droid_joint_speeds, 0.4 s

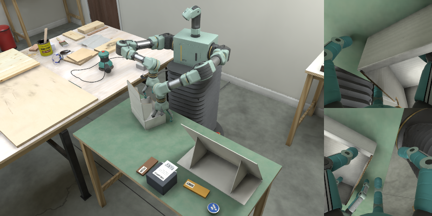R joints 100 32 -100 121 -122 101 90, 418 -121 83, 9 -5 -99, -84 53 -10, 82, tips 0 -49 146, 43 25 147, -42 25 146. L joints 102 8 -121 78 -88 78 10, 521 27 21, -9 -2 -100, 88 -47 -7, 105, tips 0 62 147, 52 -30 147, -52 -30 147. Torso joints 281. Base. Camera 1721 837 1236, -65 -44 -62, -53 85 -4

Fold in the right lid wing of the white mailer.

[-0.02, 0.00, -0.01, -0.01, -0.01, -0.01, 0.00, 0.43, 0.000, 0.000, 0.000, 0.000, 0.000, 0.000, 0.000, 0.000, 0.000, 0.00, 0.00, 0.00, -0.01, 0.00, 0.01, -0.01, 0.27, 0.000, -0.002, -0.002, 0.000, 0.000, 0.000, 0.000, 0.000, 0.000, -0.001, 0.000, 0.000, 0.000]
